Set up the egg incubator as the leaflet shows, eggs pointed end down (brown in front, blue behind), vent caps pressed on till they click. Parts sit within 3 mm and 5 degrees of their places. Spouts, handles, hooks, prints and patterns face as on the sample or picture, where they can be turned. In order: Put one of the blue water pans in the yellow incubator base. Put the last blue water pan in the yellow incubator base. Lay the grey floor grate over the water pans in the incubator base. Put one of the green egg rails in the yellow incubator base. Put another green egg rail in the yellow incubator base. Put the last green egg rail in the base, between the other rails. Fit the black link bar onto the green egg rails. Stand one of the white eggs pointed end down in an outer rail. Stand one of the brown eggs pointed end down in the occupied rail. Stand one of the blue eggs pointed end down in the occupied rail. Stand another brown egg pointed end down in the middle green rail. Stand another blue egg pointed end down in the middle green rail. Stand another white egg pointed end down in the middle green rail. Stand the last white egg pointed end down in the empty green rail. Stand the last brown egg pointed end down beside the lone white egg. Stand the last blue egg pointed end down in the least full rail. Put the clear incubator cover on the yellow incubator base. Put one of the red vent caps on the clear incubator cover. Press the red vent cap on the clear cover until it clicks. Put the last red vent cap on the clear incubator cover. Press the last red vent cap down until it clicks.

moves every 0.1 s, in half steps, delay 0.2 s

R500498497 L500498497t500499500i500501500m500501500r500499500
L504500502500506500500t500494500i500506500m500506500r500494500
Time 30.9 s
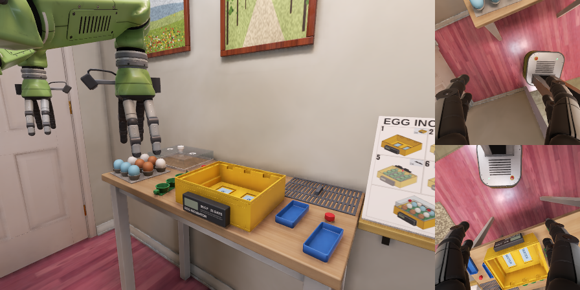C512 R461526362500600500448500585126t518426647i518574647m482574647r482426647e439479290 L363527421500600500552500415126t518574647i518426647m482426647r482574647e380481347

L510504510500516500500t500488500i500512500m500512500r500488500
R499500498 L519508523500530500500t500489500i500511500m500511500r500489500
L527512534500540500500t500491500i500511500m500511500r500489500
L535514547502550499500t500494500i500511500m500511500r500489500
L544518555502560499500t500495500i500511500m500511500r500489500
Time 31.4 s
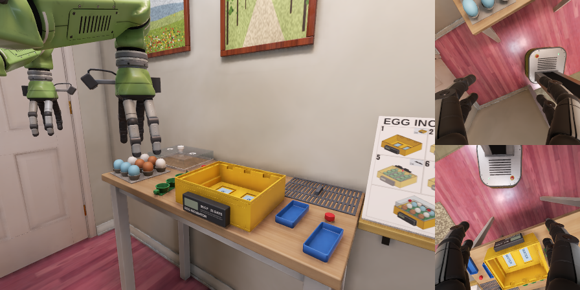C512 R461526362500600500448500585126t518426647i518574647m482574647r482426647e439479290 L366528424500600499539500408107t518562647i518438647m482438647r482562647e380482350

L551520554502566499500t500495500i500511500m500511500r500489500
L556518548502566499500t500493500i500511500m500511500r500489500
L559518532502566499500t500492500i500511500m500511500r500489500
L560518514502566499500t500492500i500510500m500510500r500490500e509496511
L561520503502566499500t500492500i500505500m500505500r500495500
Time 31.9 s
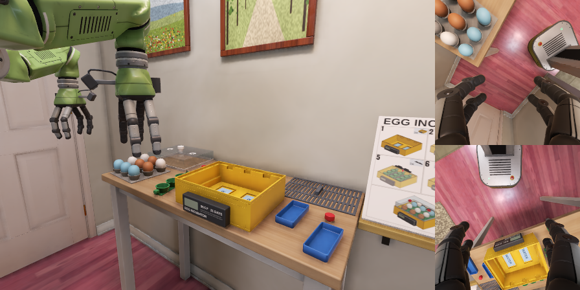C512 R461526362500600500448500585126t518426647i518574647m482574647r482426647e439479290 L379533438500600499485499401081t518552647i518455647m482455647r482545647e379482361

L560518498502566499500t500491500i500504500m500504500r500496500
L559520497502566499500t500491500
L558518499502566499500t500498500i500508499m500508499r500492499
L556520499502566499500t500492498i500518496m500518496r500482496
L556520499502566499500t500496499i500503499m500503499r500497499
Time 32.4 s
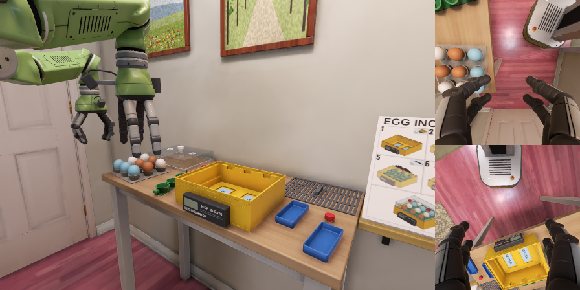C512 R461526362500600500448500585126t518426647i518574647m482574647r482426647e439479290 L395539439500600500432500427059t518538647i518463647m482463647r482537647e382482363

L553518493500566497500t500499500i500493501m500493501r500507501
L551518487499566498500
L548518480500566500500i500494501m500494501r500506501e508494497
L544520475502566499500
L541520475502566499500
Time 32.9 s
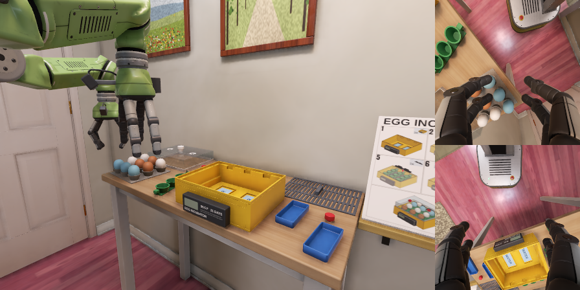C512 R461526362500600500448500585126t518426647i518574647m482574647r482426647e439479290 L409544438500600499402500479055t518536646i518465647m482465647r482535647e385483365

L541518478502566499500
L539518482500562500500
L534516485499556498500
L528514490499546498500
L522510493500536500500
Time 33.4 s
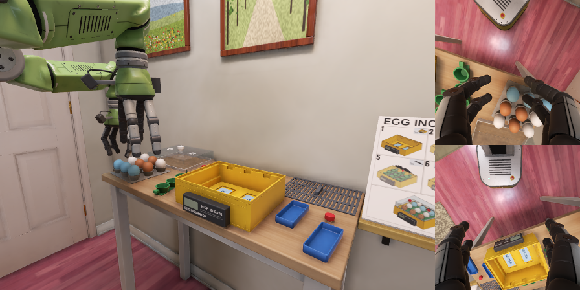C512 R461526362500600500448500585126t518426647i518574647m482574647r482426647e439479290 L420550433500600500407500536056t518536647i518464647m482464647r482536647e386483363

L515504496502524499500
hold
L500498497
hold
hold
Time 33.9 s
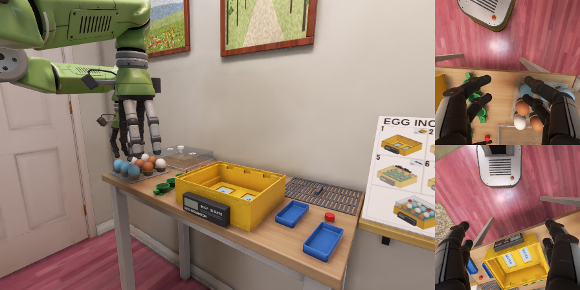C512 R461526362500600500448500585126t518426647i518574647m482574647r482426647e439479290 L424552432500600500418500557056t518536647i518464647m482464647r482536647e388483364

hold
hold
L499498496
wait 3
B501500501
B507501504
B518503510
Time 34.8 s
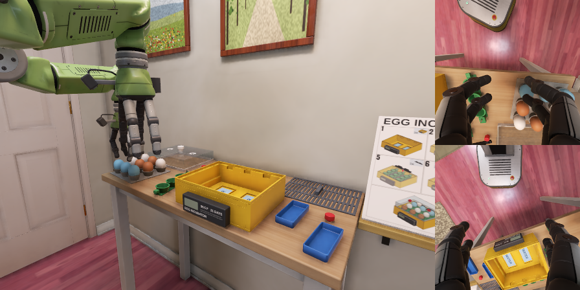C512 R461526362500600500448500585126t518426647i518574647m482574647r482426647e439479290 L424552432500600500418500557056t518536647i518464647m482464647r482536647e388483364

B530505517
L505502504 B540507523
B548508527
B552509528
B552509529
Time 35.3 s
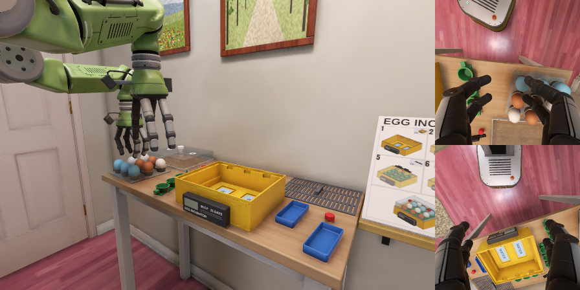C512 R467526374500600500443500582126t518426647i518574647m482574647r482426647e447479299 L426551442501600500415500552056t518536647i518464647m482464647r482536647e393483371

B548509527
B541507524
B532505518
B521503512
hold
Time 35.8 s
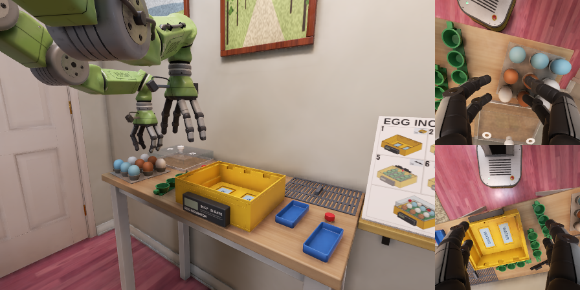C512 R478527400500600499436500576126t518426647i518574647m482574647r482426647e466479322 L432552463500600499410500544056t518536647i518464647m482464647r482536647e404483388

hold
hold
hold
hold
hold
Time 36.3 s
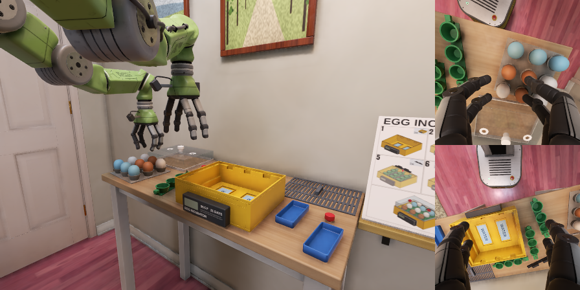C512 R479526402500600500435500576126t518426647i518574647m482574647r482426647e469479327 L431551465501600500410500543056t518536647i518464647m482464647r482536647e406483392

hold
hold
L498498497500500500500
L497496495
hold
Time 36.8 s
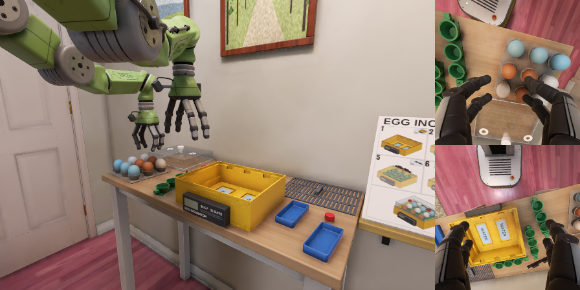C512 R480527403500600500435500576126t518426647i518574647m482574647r482426647e469479328 L432552466500600500410500543056t518536647i518464647m482464647r482536647e407483393

R510498494500506500500t500502501i500497501m500497501r500503501
R530500492500516500500t500506502i500491503m500491503r500509503
R552504487500528500500t500501501i500498501m500498501r500502501 L502500499
R576510480500540500500t500505501i500493502m500493502r500507502
R594512475500550500500t500498498i500504498m500504498r500496498
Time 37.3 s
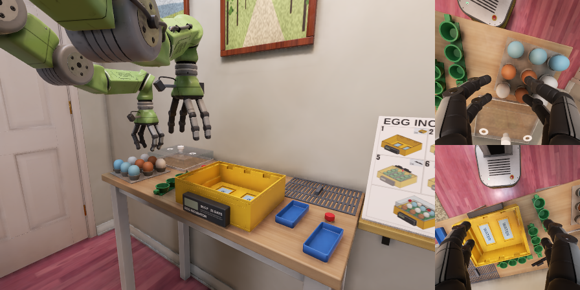C512 R483526402500600500440500580123t518430648i518569648m482569648r482431648e470479327 L432551465500600500410500543056t518536647i518464647m482464647r482536647e407483393

R601514471502556499500t500501500i500498500m500498500r500502500
R605514471501558497500t500497499i500505498m500505498r500495498
R605516471499558498500
R604518474499558498500
R604520474502558499500t500499499
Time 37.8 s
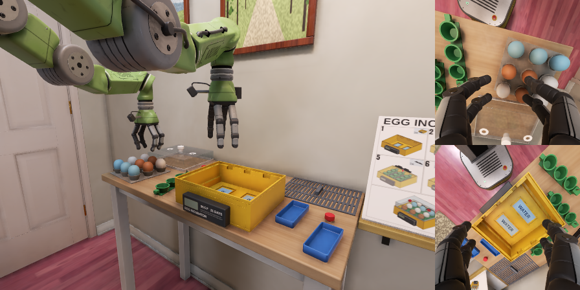C512 R508530396500600500483500599124t518429647i518570648m482570648r482430648e476482326 L432551465500600500410500543056t518536647i518464647m482464647r482536647e407483393

R604524474501556497500
R602530473501556497500e543504511
R597538473499554498500
R594548475501552497500
R584562478501546497500
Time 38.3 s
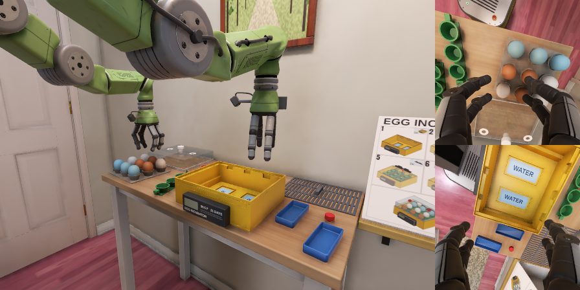C512 R535537389500600500535500594126t518428646i518572647m482572647r482428647e487484329 L432552465500600500410500543056t518536647i518464647m482464647r482536647e407483393

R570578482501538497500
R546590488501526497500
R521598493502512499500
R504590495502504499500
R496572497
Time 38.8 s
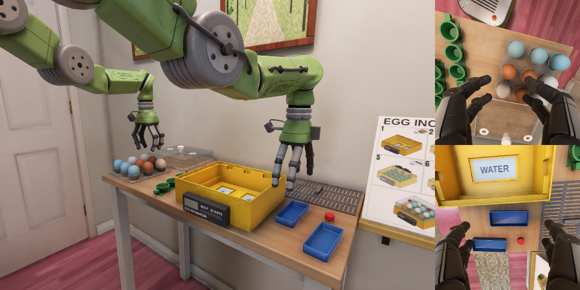C512 R554556385500600499564501577126t518428646i518572647m482572647r482428647e497488332 L432552465500600500410500543056t518536647i518464647m482464647r482536647e407483393

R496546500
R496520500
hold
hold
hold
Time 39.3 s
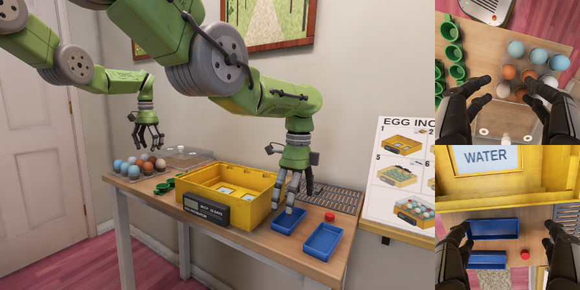C512 R554570385500600500565500576126t518428646i518572647m482572647r482428647e499490333 L432552465500600500410500543056t518536647i518464647m482464647r482536647e407483392

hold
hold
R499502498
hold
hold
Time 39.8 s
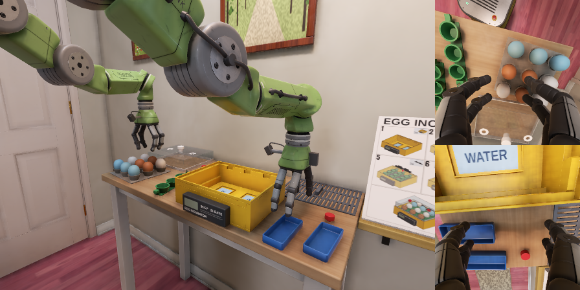C512 R554570385500600500564500576126t518428646i518572647m482572647r482428647e498491333 L432552465500600500410500543056t518536647i518464647m482464647r482536647e407483393

hold
R489496485500498500500
R478492473
R463488459500496500500
R454484450
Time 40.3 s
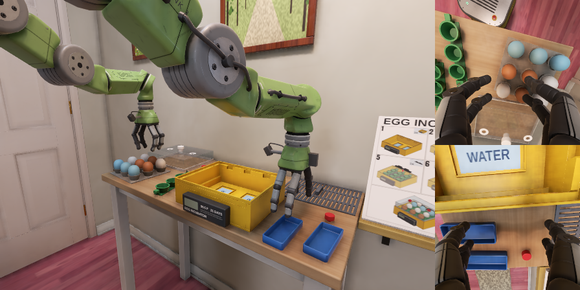C512 R552570383500600500564500577126t518428646i518572647m482572647r482428647e498491332 L432552465500600500410500543056t518536647i518464647m482464647r482536647e407483393

R449488441500494500500
R450496443500494500500
R461510455
R475522472
R489518488
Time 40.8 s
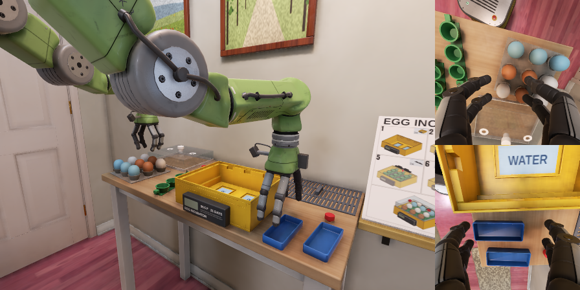C512 R541567370501600501561499579126t518428646i518572647m482572647r482428647e485497319 L432551465500600500410500543056t518536647i518464647m482464647r482536647e407483393

hold
R500500500500498500500
R499498498
hold
hold
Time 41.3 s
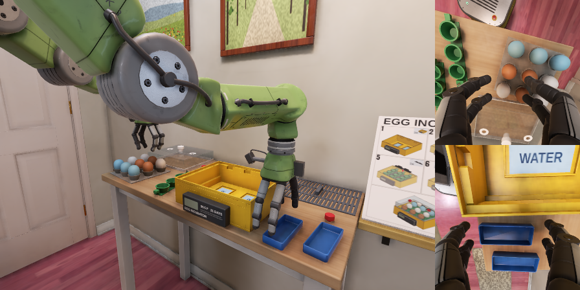C512 R539570368500600500560500580126t518428646i518572647m482572647r482428647e482498317 L432552465500600500410500543056t518536647i518464647m482464647r482536647e407483393

hold
R509490491500504500500
R515486482500506500500
R517496481500508500500
R514510483500506500500
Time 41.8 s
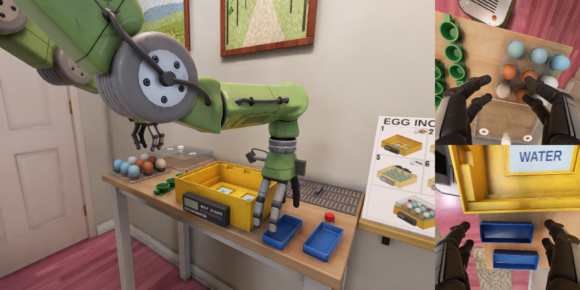C512 R540569367501600500561499579126t518428646i518572647m482572647r482428647e482498316 L432552465500600500410500543056t518536647i518464647m482464647r482536647e407483393

R508510489500504500500
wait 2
R499498498
R499500498
R497512499
R498524501501502502500
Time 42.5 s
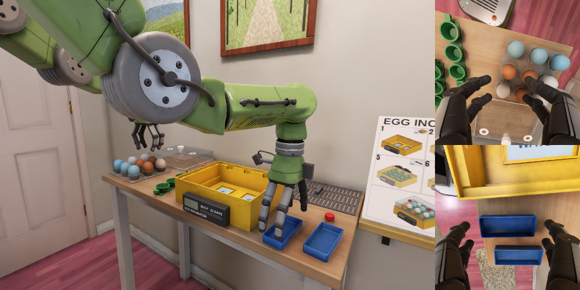C512 R542570365500600500564500577126t518428646i518572647m482572647r482428647e483498316 L432552465500600500410500543056t518536647i518464647m482464647r482536647e407483393

R498528501
R499526498
R499520498
R499514498
R499506498
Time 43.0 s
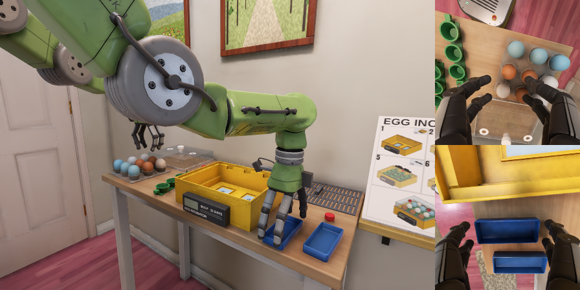C512 R542576365499600500565500576126t518428646i518572647m482572647r482428647e484499317 L432552465500600500410500543056t518536647i518464647m482464647r482536647e407483393

hold
hold
Rt500504500i500498500m500498500r500502500
Rt500509500i500492500m500492500r500508500
Rt500512500i500489500m500489500r500511500
Rt500510500i500489499m500489499r500511499
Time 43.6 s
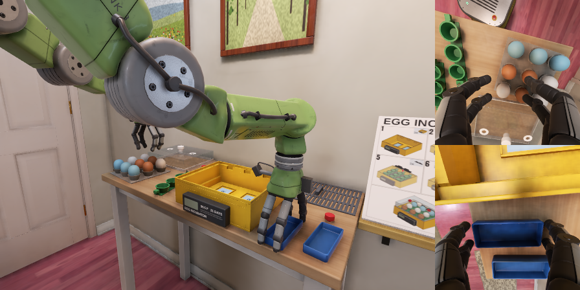C512 R542578365499600500565500576126t518429646i518571647m482571647r482429647e484499317 L432552465500600500410500543056t518536647i518464647m482464647r482536647e407483393

Rt500502502i500494502m500494502r500504502
Rt500507504i500485505m500485505r500513505
R499496498t500514504i500477505m500477505r500522505
R499480498i500478504m500478504
R499460498i500480503
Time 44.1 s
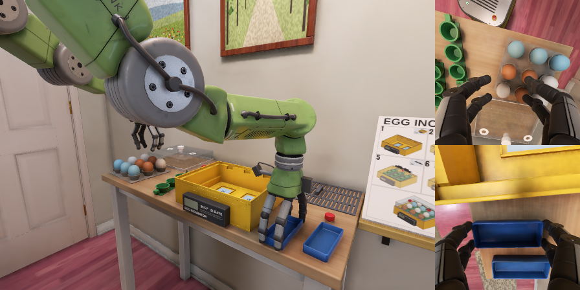C512 R542578365499600500565500576116t518434647i518566647m482566647r482434647e484499317 L432552465500600500410500543056t518536647i518464647m482464647r482536647e407483393

R500432500e496480497
R497412502
R487404518500498500500
R475410537
R461434561498496501500
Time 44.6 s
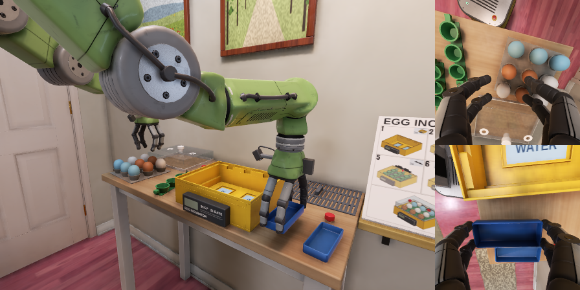C512 R542565365500600501565500576114t518434648i518565648m482565647r482435648e482496316 L432552465500600500410500543056t518536647i518464647m482464647r482536647e407483393

R449460581498496501500
R443484591500496500500
R442500592500496500500
R445518586501496502500
R452530575501496502500
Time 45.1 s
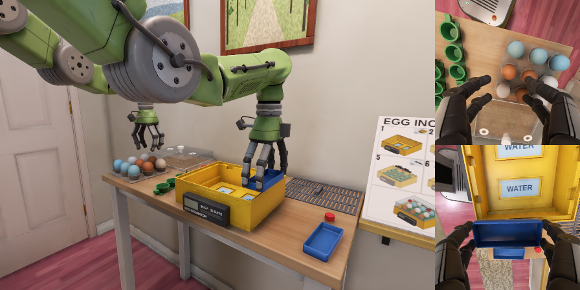C512 R532551382500600500563500578114t518434648i518565648m482565647r482435648e483493322 L432552465500600500410500543056t518536647i518464647m482464647r482536647e407483393

R467540551
R482544526
R493530508
hold
hold
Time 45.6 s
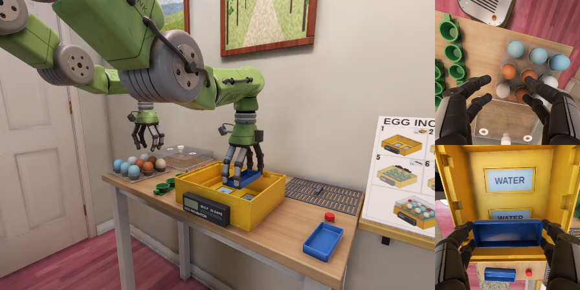C512 R522559398500600499561501580114t518434648i518565648m482565647r482435648e483493332 L432552466500600500410500543056t518536647i518464647m482464647r482536647e407483393

hold
R501512497
R499528498
R499540498500498500500
R499542498
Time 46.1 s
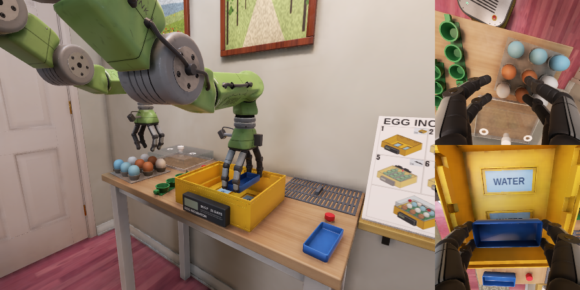C512 R521561399500600500561500580114t518434648i518565648m482565647r482435648e483494332 L432552465500600500410500543056t518536647i518464647m482464647r482536647e407483393

R498540497
R498534497
R499526498
R501518497
hold
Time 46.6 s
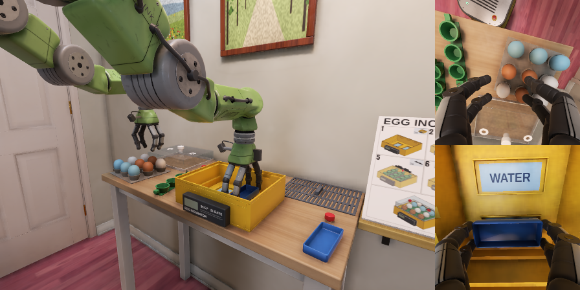C512 R521572399499600499560501580114t518434648i518565648m482565647r482435648e484495333 L432552465500600500410500543056t518536647i518464647m482464647r482536647e407483393

hold
R499498498
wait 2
R505500502
R510504506
R507506505
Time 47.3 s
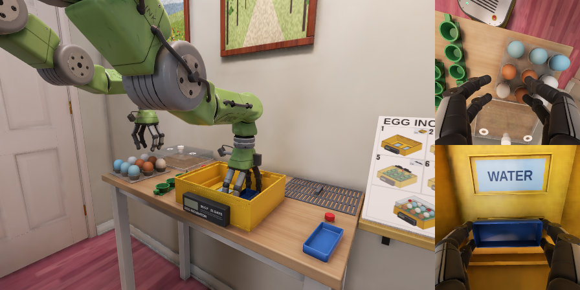C512 R521574399500600500560500580114t518434648i518565648m482565647r482435648e484496333 L432552465500600500410500543056t518536647i518464647m482464647r482536647e407483393

R503508501
hold
hold
hold
R500492496
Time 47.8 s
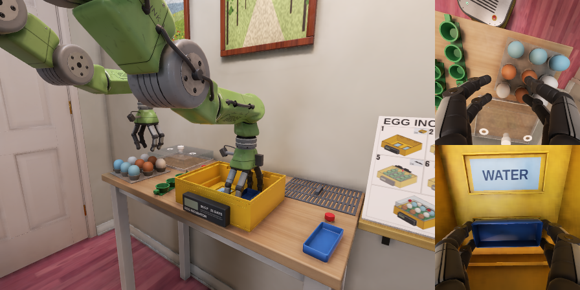C512 R523575400499600500560500580115t518434647i518565648m482565648r482435648e485495335 L432551465500600500410500543056t518536647i518464647m482464647r482536647e407483393

R500478496
R499472498t500513502i500479503
R499474498
R497484495
hold
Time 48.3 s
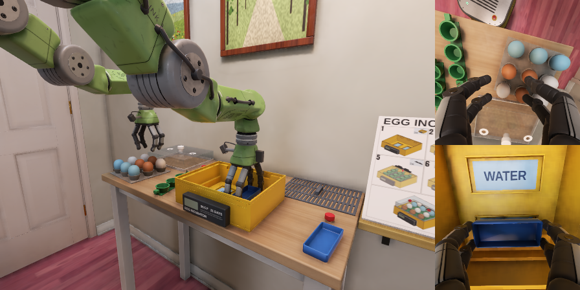C512 R523572400500600500560500580115t518434647i518565648m482565648r482435648e485495334 L432552466500600499410500543056t518536647i518464647m482464647r482536647e407483393

hold
hold
R500516500
R500528500500502500500
R499530498
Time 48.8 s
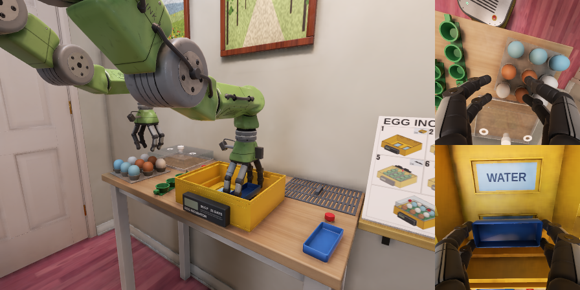C512 R522570400500600500560500580114t518434647i518565648m482565648r482435648e484495334 L432552465500600500410500543056t518536647i518464647m482464647r482536647e407483393

R499522498
R501512497
hold
hold
hold
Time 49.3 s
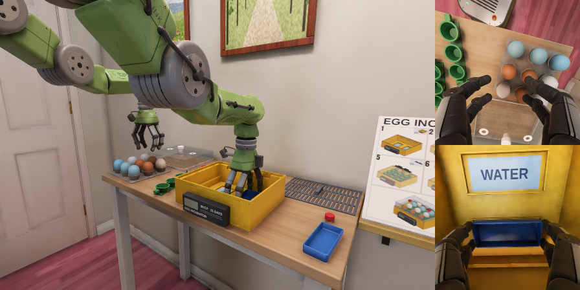C512 R523576400500600500560501580115t518434647i518565648m482565648r482435648e485495335 L432552465500600500410500543056t518536647i518464647m482464647r482536647e407483393

Rt500509502i500484503m500484503r500516503
R499500498t500503500i500495501m500495501r500505501
Rt500499500i500501500m500501500r500499500
Rt500499500i500501500m500501500r500499500
Rt500498500i500502500m500502500r500499500
Rr500499501
Ri500501501
Rt500498500i500501500r500499500
R499496498i500501500m500501500
R499488498t500499500m500502500r500499499
R501480497i500501499
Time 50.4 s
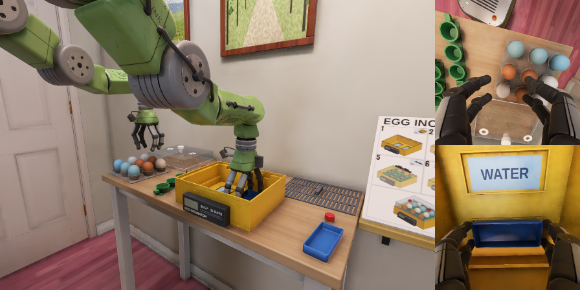C512 R523576400500600500561501580122t518430647i518569648m482568647r482431648e485495335 L432552465500600500410500543056t518536647i518464647m482464647r482536647e407483393

R501468497r500499499
R501458497t500504500i500499500m500498500r500501500
R502450495500496500500t500509500i500493500m500492500r500507500
R506444490500492500500t500512500i500488500m500489500r500511500
R514440483500486500500t500510499i500489499m500490499r500511499e501482490
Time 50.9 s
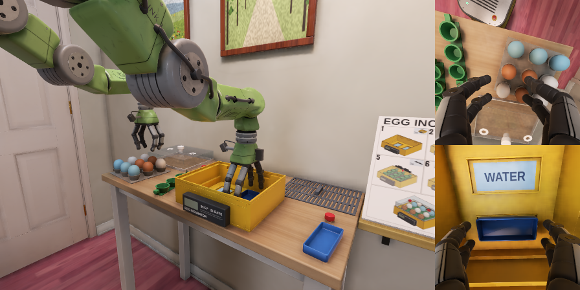C512 R523570400500600500561500580123t518430647i518569647m482570647r482431647e485495334 L432552465500600500410500543056t518536647i518464647m482464647r482536647e407483393

R522444474500478500500i500489499m500490499r500510499
R530456463500468500500t500504500i500489500m500490500r500511500
R537466456500460500500t500504500i500487500m500488500r500512500
R542476452498456501500t500506500i500487500m500488500r500512500
R543484451498454501500t500508500i500488500m500489500r500512500
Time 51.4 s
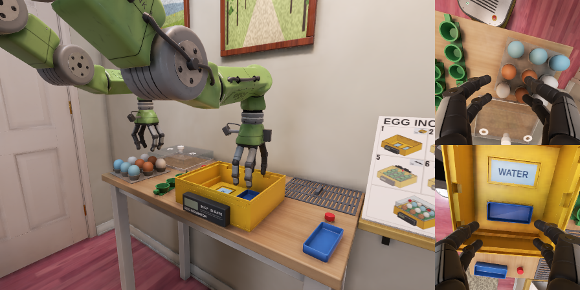C512 R527556395500600501546499589092t518444646i518552646m482553647r482447646e484492330 L432552465500600500410500543056t518536647i518464647m482464647r482536647e407483393

R544492448500452500500t500509500i500495500m500495500r500505500
R544496448500452500500t500509500i500496500m500495500r500505500
R544500448499452498500t500509500m500496500r500503500
R544504448499452498500t500499500i500496500m500496500r500504500
R544506448500452500500t500503500i500490499m500489499r500511499
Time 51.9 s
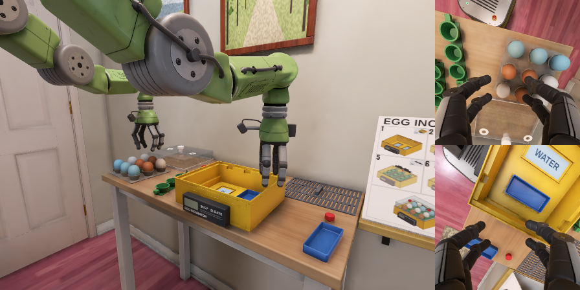C512 R539552382499600501507499600066t518456646i518538646m482540647r482460647e487490325 L432552465500600500410500543056t518536647i518464647m482464647r482536647e407483393

R544508448500452500500t500501500i500499500m500499500r500501500
R542512449499452498500t500508499i500494499m500493499r500507499
R542516449499452498500t500503500i500505500m500504500r500495500
R542520452499454498500
R540524453500456500500i500505501
